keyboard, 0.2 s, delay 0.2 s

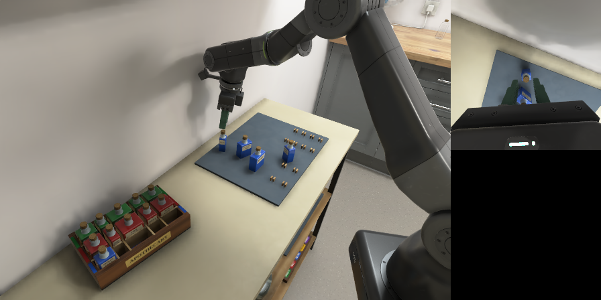R 14 515 822, -12 99 2, 16 0 99, 30. Base. Camera 638, 2 61 79, 100 -4 0

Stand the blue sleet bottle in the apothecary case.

> f1 w1
